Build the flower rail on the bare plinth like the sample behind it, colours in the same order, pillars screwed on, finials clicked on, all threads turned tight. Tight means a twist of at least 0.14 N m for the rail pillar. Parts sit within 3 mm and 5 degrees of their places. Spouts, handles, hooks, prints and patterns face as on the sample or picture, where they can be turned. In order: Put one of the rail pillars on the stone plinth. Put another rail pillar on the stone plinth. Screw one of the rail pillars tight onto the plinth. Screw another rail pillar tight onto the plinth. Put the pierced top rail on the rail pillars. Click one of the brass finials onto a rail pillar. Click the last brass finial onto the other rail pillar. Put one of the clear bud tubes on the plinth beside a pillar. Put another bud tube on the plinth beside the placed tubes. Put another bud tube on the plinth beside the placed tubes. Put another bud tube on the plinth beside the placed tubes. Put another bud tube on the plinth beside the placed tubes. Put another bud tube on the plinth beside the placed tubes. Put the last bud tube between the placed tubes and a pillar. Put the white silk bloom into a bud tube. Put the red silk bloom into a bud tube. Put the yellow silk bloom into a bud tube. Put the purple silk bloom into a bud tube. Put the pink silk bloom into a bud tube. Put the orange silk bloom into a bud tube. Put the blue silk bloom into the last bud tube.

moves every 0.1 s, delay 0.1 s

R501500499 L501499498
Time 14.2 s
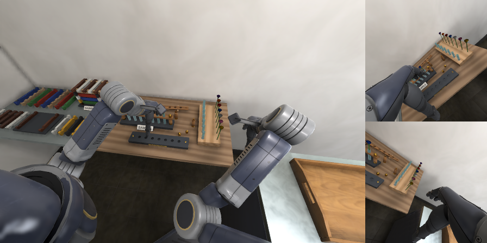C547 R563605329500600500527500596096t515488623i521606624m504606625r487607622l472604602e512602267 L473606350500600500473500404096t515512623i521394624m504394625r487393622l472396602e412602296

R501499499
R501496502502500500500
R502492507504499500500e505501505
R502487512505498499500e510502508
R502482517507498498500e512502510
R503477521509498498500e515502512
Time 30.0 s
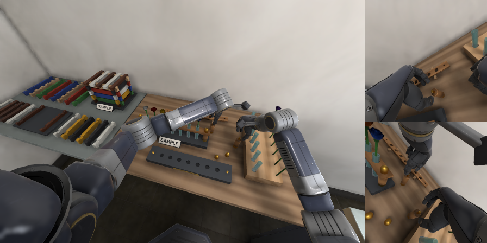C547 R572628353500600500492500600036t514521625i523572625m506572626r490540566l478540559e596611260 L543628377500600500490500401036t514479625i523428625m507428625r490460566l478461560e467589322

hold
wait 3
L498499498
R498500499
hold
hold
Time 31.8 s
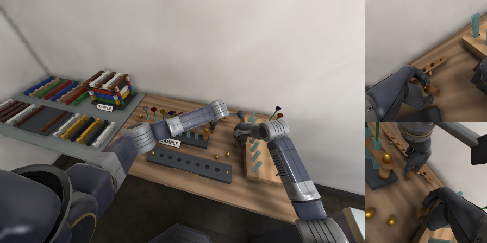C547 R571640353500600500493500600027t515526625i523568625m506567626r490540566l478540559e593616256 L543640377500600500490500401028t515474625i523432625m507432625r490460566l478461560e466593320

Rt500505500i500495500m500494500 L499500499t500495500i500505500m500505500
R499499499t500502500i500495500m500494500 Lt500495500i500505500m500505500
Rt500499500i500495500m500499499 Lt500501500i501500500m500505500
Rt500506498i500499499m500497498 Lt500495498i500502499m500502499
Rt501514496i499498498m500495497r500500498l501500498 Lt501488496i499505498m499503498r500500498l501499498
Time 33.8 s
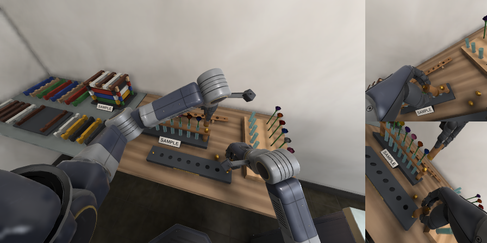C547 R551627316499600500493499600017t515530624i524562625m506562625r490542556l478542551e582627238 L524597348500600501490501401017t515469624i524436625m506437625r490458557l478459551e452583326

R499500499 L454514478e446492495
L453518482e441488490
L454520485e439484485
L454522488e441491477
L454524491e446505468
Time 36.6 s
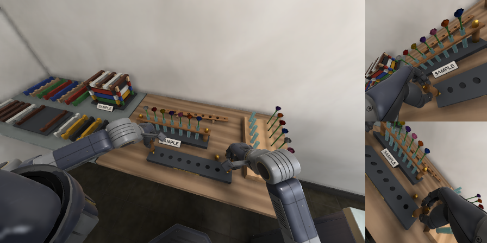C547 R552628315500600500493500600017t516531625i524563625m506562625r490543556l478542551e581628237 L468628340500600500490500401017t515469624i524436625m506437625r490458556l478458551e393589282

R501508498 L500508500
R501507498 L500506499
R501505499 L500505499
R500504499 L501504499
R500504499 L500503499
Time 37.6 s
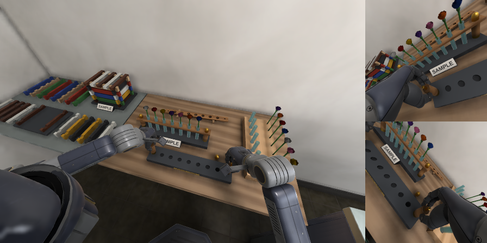C547 R552633315500600500493500600017t516531624i524563625m505562625r490543556l478542551e576630232 L468633340500600500490500401017t514469624i524436625m506438625r490457556l478458551e394591280

Lt501484495i499510497m500506498r500499500
hold
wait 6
R500501499500505500500t500515495m501493497 L501501499500505500500t501485495i498509497m500505498
R500501499500509500500t500513496i498493498m501494498 L501501499500512500500t501487497i498508498m500504499
R500501499500509500500t500512496 L500501499500526500500t502488497i498507498e484473490
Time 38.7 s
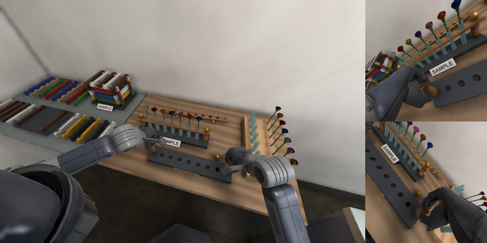C547 R552633316500600500498500600017t515531624i524563625m506562625r490543556l478542551e575630232 L468633340500600500485500401017t514469624i524437625m506438625r490457556l478458550e392590279

R500501499500508500500t501511497i498494498m500495498 L501501499499539500500t502489497m500503499
R500500499500507500500 L500501499499542500500t502490497i499506498
R501500499500507500500t502510498i499495499 L500501499500539499500
R501500499500507500500 L500501499500537499500m501502499
R501500499500506500500 L500501499500536500500t501491498m501502500e501491509
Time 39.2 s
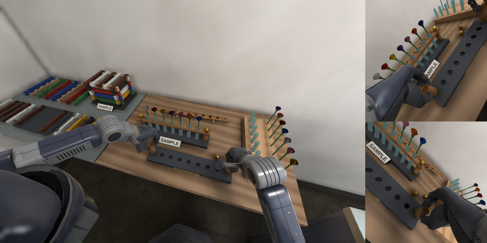C547 R552633316500600501511500599018t514530624i523563625m507563625r490543556l478542551e575630233 L468633340500600500431499428018t514470624i524437625m506437625r490457556l478458550e386571278

R501501499500506500500 L501501499500537500500
R501501499500506500500 L501501499500542499500
R500501499500506500500 L501501498500546499500
R501501499499507500500 L501500498500549500500e518508534
R501500499499507500500t503510498 L501500498500550500500
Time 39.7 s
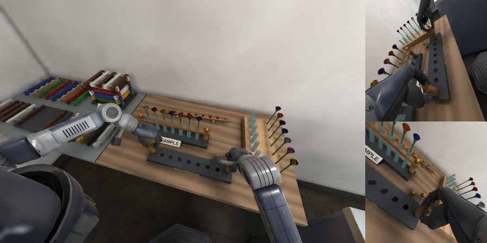C547 R552633316500600501523499597018t514530624i524563625m507563625r490543556l478542551e575630235 L468633340500600500400500502018t515470624i524436625m507437625r490457556l478458550e391574290

R501500499500507500500m499495499 L500500499500550500500i499506499e527496543
R501501499500508500500 L500500498500550500500
R500501499500508500500 L500500498500550501500e533493540
R500501499500507500500e504498506 L501500498500550501500
R501501499500507500500 L501500499499550500500
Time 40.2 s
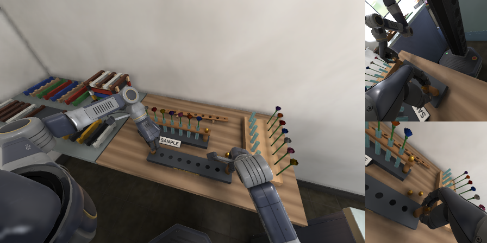C547 R552633315500600500537500593018t515530625i523563625m506562626r490543556l478542551e576629238 L468633340500600501442500582018t515470624i523437625m507436626r490457556l478458550e407571310

R501501499500503500500t502508498i499496499m500497499 L501500499499543500500t501493499i499504499e531492526
R500501499500483500500t500503500i500499500m500499500 L500500498500510501500t500498500i500501500m500501500
R500501498500462500500t500499500i500501500m500501500 L500500498500474501500t499500500i500499500m500499500e484504487
R500501498500452500500t499498500i500502500m500503500 L500500498500457500500t500502500i500498500m500497500
R500500499500450500500t499497500i500503500m500504500 L500500499500453500500t501502500i500496500m500496500e470508471
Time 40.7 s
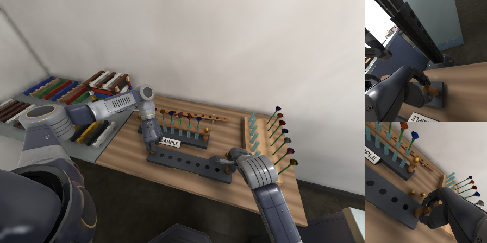C547 R552633315500600499506501600020t516529625i524565626m506563626r490543556l478542551e576630233 L468633340500600500458500591021t514472625i524436625m507436626r490457556l478458550e407571311

R500500499501452501500t500496500i500503500m500504500 L500500499500453500500i500497500
R501499499501454501500i500502500 L500499499500453500500r500501501l500501501e471508463
R501499499500455501500t500499500i500499500r500499502l500499503 L501499499501454499500r500500503l501503503e473504462
R501499499500455501500i500499500r500498506 L501499499501454500500r500502506l500501504
R501499500500453501500r500499504l501497504 L500499499500454500500r500501503l500501503
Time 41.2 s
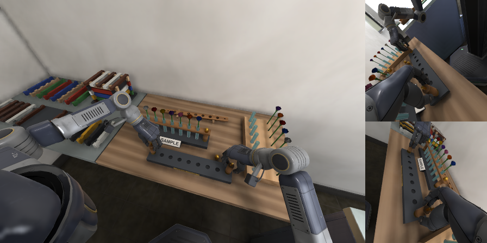C547 R552633315500600499426501568027t515525625i524567626m506568626r490543557l478541553e593622239 L468633340500600500403500526026t515473625i523433625m507432626r490457558l478460553e392574291

R500499500500452501500t500501499m501500499r500497504l501499504 L500499499500455499500r500503504l500501505e483492468
R500499499500455501500r500498504l501499504 L500499499500458500500r500502504l501501504
R500499499501458501500 L500499499500461500500l501500504
R500500499501459500500r500500502l500500502e510475534 L501500499500463500500e495496488
R500500499500457500500r500500502e514464538 L502500498500464500500r500499501e500525485
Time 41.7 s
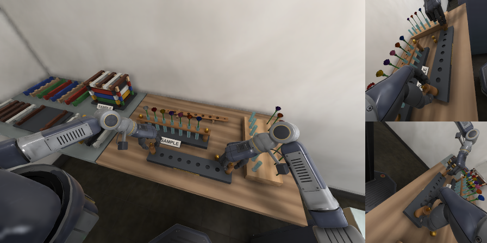C547 R552633315500600500401500490026t515526624i524567626m507568625r490540564l479539558e602609257 L467634340499600500414499449026t515473625i523433625m507432626r490461565l479461559e385569279

R500500499500454500500t500504500i500494500m500495500r500501502l500500501e516451541 L501499499500463500500t500493499i500505500m500506499r500499501e505541486
R500499499500452500500e511442543 L499499500501461500500
R500499499500459501500t500504500i500494499m500495500e503448537 L499499501501466500500t500494500i500505500m500506500
R501499499500477501500t499499500i500494500m499500500 L499499501501480500500t501498499i500501499m499502499
Rt500503499i500497499m500499499 Lt502493498i499502499m499504498r500500499l500500499
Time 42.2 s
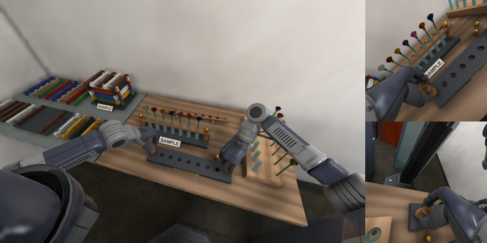C547 R552633315500600500437500422020t516528625i524562626m507564625r490540566l479539559e607585276 L468633340501600500461500408019t514471625i524437626m507436626r490460566l479461559e389586275

R500500499500498500500t500508498i499496498m500496498r500500497l500501498e500494503 L500499499500498501500t502489497i499503499r500500497l500500497
R500500499500507500500t500507498i499497498m500497499l501500497e507491498 L501499499500505501500t501490497i499504499l501500497
R501500499501527500500r500500497l501501497e517499482 L501500499500522500500i499505499m500504499r500500497
R501500499501543500500r500500497l501501498 L500500499500535500500r500500497l501499498
R500500499500547500500t501506499i499496499m500497499r500500497l500500498 L500499499500538500500t500490498m500503499l500500498e492467507
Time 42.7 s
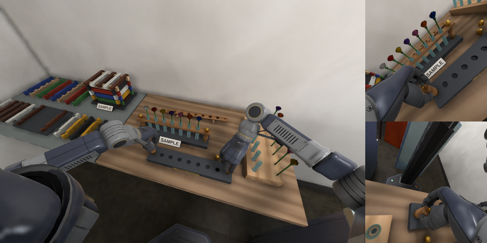C547 R552634315500600500421500439018t515529624i524562625m506563625r490540563l479540556e613585269 L468634339500600500445500417018t515469624i523436625m506437625r490460562l479461556e387577275

R500499499500546501500r500500497l500500498 L500499499500537500500r500500497l500500498
R501499499500544500500r500500497l500500498 L500499500500537500500l500500498
R501500499500543500500t502507499r500501498l500501498 L500499499500538499500r500499497l500499498
R501500500500545500500i499495499m500495499r500501498l500501498 L501499499500541499500
R501500499500548500500t502508498m500495498 L501499499500544500500t499491497i500506498l500499498
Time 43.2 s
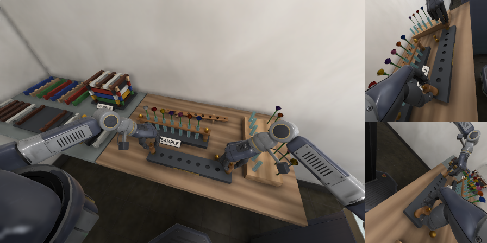C547 R552633315500600500402500519018t515530624i524562625m506564625r490541559l479541553e619594248 L467633340500600500404500473018t516469625i523436626m506436625r491459558l479460553e388574283

R501500499500548500500i499494498r499501498l500501498 L501499499500546500500r499499499e519504536
R501500499500546500500 L501499499500547500500
R501500499500545499500 L501499499500547500500e525495540
R501500499500545499500r500501499 L501499498500547500500r500499499l500499499
R501500499501547500500 L501499498500547500500e529490537
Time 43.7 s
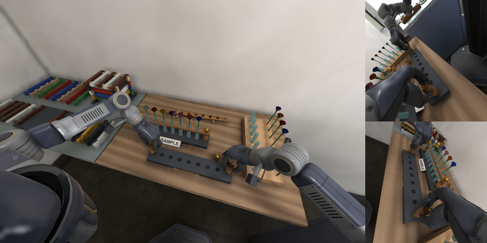C547 R552633315500600499444501583018t515530624i524562625m506564625r490542557l478542551e618600238 L468634340500600500412500548018t515469624i524437625m506436625r490458557l478459551e397575298

R501499499501549500500 L500499498500546500500
R502499499500550499500 L500499498500546500500
R502499499500550499500e468517537 L500499498501546500500e531489527
R501499499501536499500 L500498498501533501500
R501499498501516500500 L500498498500514501500
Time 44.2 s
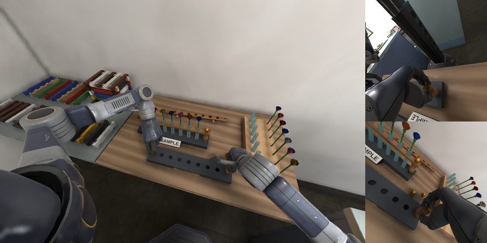C547 R552633315500600499531501595018t516530624i524562625m506563625r490543556l478542551e602614247 L468633340501600500480500598018t514470624i524437625m506437625r490458556l478458551e413570315

R502499498
hold
R501499498500499499500t501507498m500496499 Lt501491498i499504499r500499500
R501499499500484499500t500503499i499498499m500498499e514492491 L500499498501486501500t500496499i499502500m500501500
R502500499499464500500t500499500i500501500m500501500 L500499498501467501500t500501500i500499500m500499500r500501500
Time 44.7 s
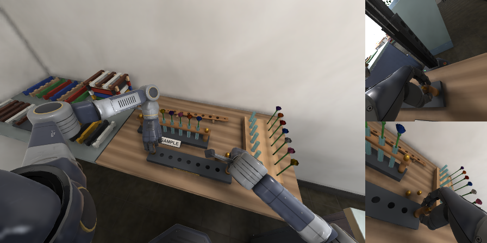C547 R552633315500600500541500591018t516530624i524562625m507563625r490543556l478542551e601613248 L468633339500600500490500600018t514470624i524437625m506437625r490457556l478458551e414569316

R501500498499453500500t499499500i500502500m500502500e537476469 L500499498500457500500t501502500i500498500m500498500r500501500e472510477
R501499498500450500500t499498500i500503500m500504500 L501500499500454499500t501503500i500497500m500497500
R500500499500450501500 L501500499500454500500e471510468
R500500499500453501500 L500499499500454500500e472507466
R501499499500455501500 L499499499500454500500i500499500r500500502l500501501
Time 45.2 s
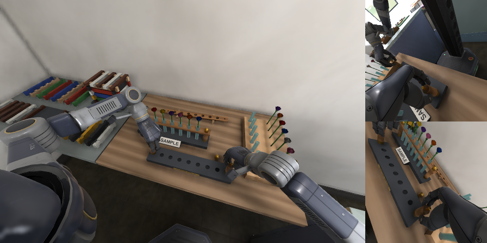C547 R552634315501600499458502591024t516527624i524566625m507567625r490543556l478542551e619598239 L468633340499600500421500561025t514474624i524434625m506433625r490458556l478458551e398575300

R501498499501455502500 L500499499501454500500r500502502e476504462
R500498500501453502500e504484519 L500500499501454500500t501500500i500499500r500501505l501502505
R500498500500451501500m500499500 L500499499500454499500l500501503
R500499500500452501500 L500499499500456499500r500500503l501501506e486490473
R500499500500455501500i500501500r500498502l500499501 L500500499500459500500r500500502
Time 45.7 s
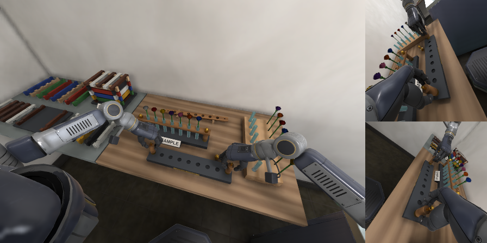C547 R552634315501600499406501534025t516527624i524566625m506567625r490543556l478542551e621590247 L468633340500600500401500488026t515474624i524433625m506433625r490459561l478460554e389575284

R500499499500455501500 L501500499500461500500r500500502l501501504e495504483
R500499499501454500500m500501500r500499506l501498505 L501499499500461500500r500500502l500500502e500524483
R500500499501453500500t499504500i500495500m500496500r500499509l501498508 L500499499500461500500t500495500i500505500m500505500r500500503l500500501
R500500499500451500500e476484542 L500499500500460500500
R500500500500458500500t499504500i500495500 L500499501501465500500t500495500i500505500m500506500
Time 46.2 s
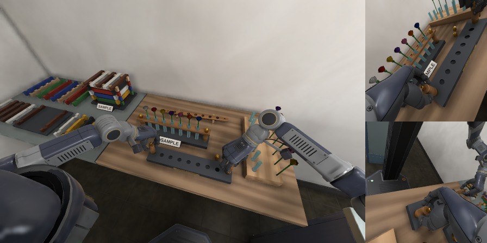C547 R552633315500600500418500443022t516528624i524564625m506565625r490540564l479539558e611582272 L468634339500600499441499419021t515471624i524435626m506435626r490460565l479461559e388582275

R500500499500476500500t500499500i500495500m500501500 L499499501501480500500t500499500i500501500m500502499
Rt500502500i499498500m500499500 L499499499t501494498i499502499m500503498r500500499l500500499
R501500499500499500500t500507498i499497499m500497499r500501498l500500499 L500499499500498501500t501489497i499504499m500504498r500500497l500500497
R501500499500507500500t500509498r500500497l501500497 L500499499500505501500l501500497
R500500499500527499500i499496499m500496499r500500497e514506482 L500500499500522500500i499506498m500505498r500500497
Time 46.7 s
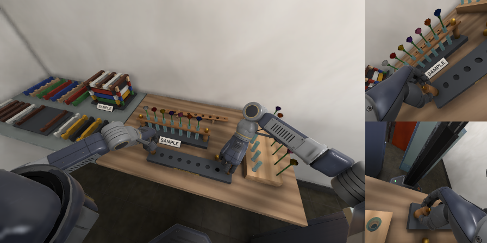C547 R552633315500600500440500420019t515528625i524562626m506564625r490540566l479539559e608581277 L468634340500600500464500407018t515470624i524437626m506437625r490459564l479461558e390588275

R500500499500543500500r500500497l501501497 L500500499500535500500r500500497l501499498e488467502
R501499499501548500500r500500497 L500499499500539500500m500504499l500500498
R501499499501548500500t502508499r500500497l500500498e520514458 L500499499500539500500r500500497l500500498
R501500499500546500500t503508498i499495498r500500497l500500498 L500499499500539499500i499505499l500500498e503493513
R501500499500545500500t503509498m499495498l500500498 L500499499500540499500r500499497l500499498
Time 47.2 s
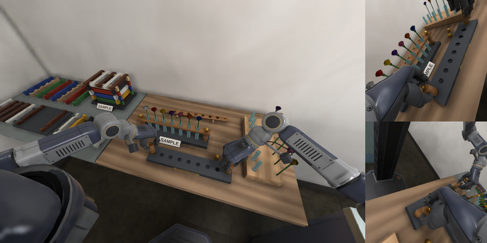C547 R552633315500600500401500488018t514530624i524562626m507564625r490540561l479539555e619587256 L467633340499600500415499448018t515469624i524437625m506437626r491460559l479460554e386573279

R501500499501547500500i499494498m499494498r500501497l500501498 L500499499500543499500
R501500499501549500500l500501498e508507465 L501499499500546500500
R501500499500548500500 L501499499501547500500i499506498r499499499l500499498
R501500499500546500500r500501499l500501499 L501499499501547500500e522497539
R501500499500545500500 L500499499500546500500
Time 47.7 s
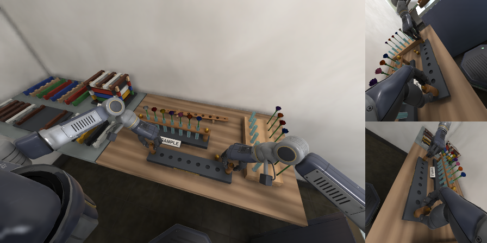C547 R552633315500600500428500569017t515530624i524562626m506563625r490541557l478541552e622592240 L468634340500600500404500527018t515470624i524437625m506437626r490458557l479459552e395576295

R501500499500545500500 L500499499500546500500r500499499e527491539
R501499499500547500500r499501499 L500499498500546500500
R501499499500549499500 L500499498500547500500e531489534
R501499499500550499500 L500499498500547501500
R501499499501546499500t501507498i499495498m500496498r500501499 L500499498500542501500t500492498i500504499m500503499e529485526
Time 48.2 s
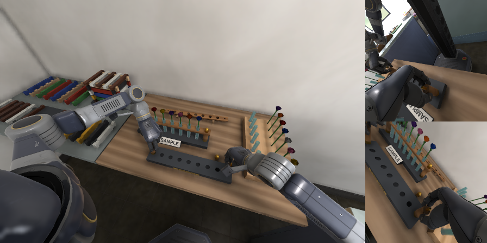C547 R552633315500600499507501600018t516530624i524562626m506563625r490542556l478541551e609608246 L468634340501600500460500591018t515470624i524437625m506437626r490457556l478458551e410572313

R501499499501513499500t500503499i500498499m500499499r500501500 L500498498500511500500t500497500i500501500m500501500
R501499499500474499500t500499500i500501500m500501500r500499500 L500499498500475500500t500501500i500499500m500499500e485500489
R501499498500455500500t500499500i500503500m500503500r500499500 L500499498501457500500t500502500i499498500m500498500
R501499498500450500500t499498500i500504500m500504500 L500499499500454500500t501503500i500496500m500497500
R501500499500451500500t499497500m500503500 L500499499500454500500m500497500e471508468
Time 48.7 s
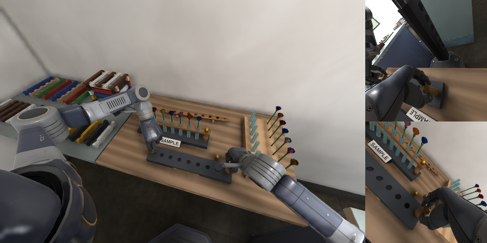C547 R552633315501600499489501599022t516528625i524565626m506565625r490542556l478541551e616602241 L468633340500600500444500583022t514473625i524436625m506435626r490457556l478458551e404572307

R501500499500453501500t500498500 L500500500500454500500
R501499499500455501500t500499500i500502500r500499502l500499502 L500500500500454500500r500500503l500500502e473505462
R501498500500455501500i499501500r500499506l500499503 L500499499500454499500r500501504l500501503e476502462
R501498501500454502500e502487519 L500499499501455500500r500502507l501502506
R500499500500454502500 L500499499501456500500l500501503
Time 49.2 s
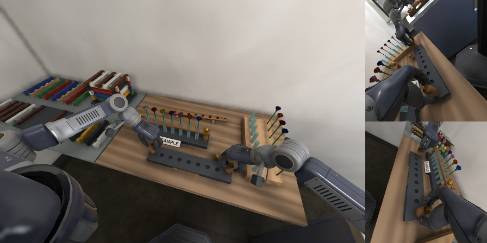C547 R552634315502600499422502563026t516526625i524568625m506567625r490541559l478541553e624588242 L468633340500600500402500519026t515474625i524433625m506433626r490458558l478459552e392574292

R500499500501455501500r500500502l500500502 L500499499500458500500r500500503e487487476
R500499500501457501500m501500500r500500502 L500499499500461500500r500500502l500500502
R500499499500458500500r500500502 L500500499500463500500r500500502l500500502e494489489
R500500499500457500500r500500502l501500502 L501500498500464499500e499518486
R500500500500455500500t500505500i500495500m500495500r500500502l501499504 L501499498500464499500t500493500i500505500m500506500r500500502l501501502e504539485
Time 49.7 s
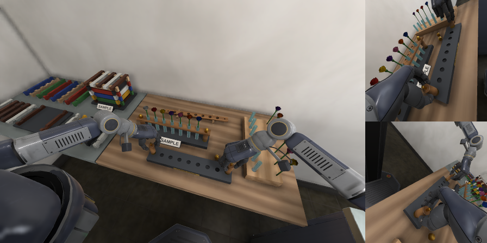C547 R552633315500600500403500477027t515526625i524568625m507567625r490541564l478540556e617584263 L467634340499600500420499440026t515474625i524433625m506433626r490459565l478460557e385571278

R500500499500453500500 L500499500500462500500l501501502
R500499499500456500500t499505500i500494500m500495500e476485536 L500499501501463501500t500494500i500506500m500502499
R500499499500473500500t499500500i500494500m500501500 L500499500501476501500t500497499i500501499m500504498
R501500499500490500500t499502500i500498500m500499500 L499499500501491500500t501492498i499502499m500505498r500500499
Rt500507498i500498499m500497499l500500499 L499499500500498500500t502489497i499503499m500507498r500500497l500500497
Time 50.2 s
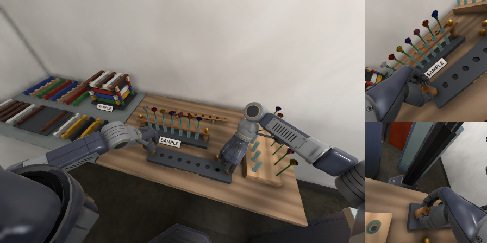C547 R552634315500600499439499421020t516528625i524562626m506564626r490541566l479539560e608579277 L468634339500600500463500407019t514471625i524437625m506436626r490459566l479461559e389586275

R501500499501504499500t500510497i499498498m500495498r500500497l500500497 L500499500500503500500t501491497m500505498l501500497
R500500499501522499500t501509498i499497499l501500497 L500500499500518501500t501491497r500500497
R500500499500540500500i499496499m500495498r500500497e522512469 L500500499500533501500r500500497l501499498
R501499499500547501500r500500497l501501498 L500499498500538500500t500490498i499504499m500504499r500500497l500500498e491464506
R501499499500547500500l500500498 L500499499500538499500t499489497i499505498m500505498r500500497l500500498
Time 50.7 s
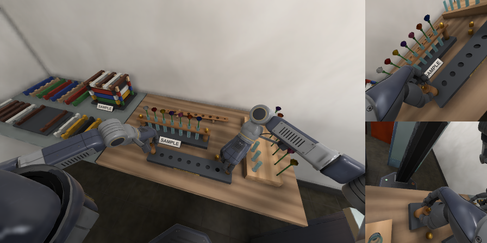C547 R552633315501600500418500443018t515530625i524562626m507563625r490541563l479539557e613581270 L468634340499600500441499419018t516470624i524437626m506437625r490459563l479461556e387577276

R500500499501545500500t501509498i499495499r500500497l500500498e518510460 L500499500500537499500r500500497l500500498
R500500499501543500500t502510497m499493498r500500497l500500498 L500499500500537500500m500506498l500499498
R501499499500544500500l500501498 L501499499500540500500m500505499r500499497l500499498
R501500500500546500500t502508498m499494498r500501498l500501498e510504467 L501498499500543499500
R501500499500546500500 L501498499500544499500
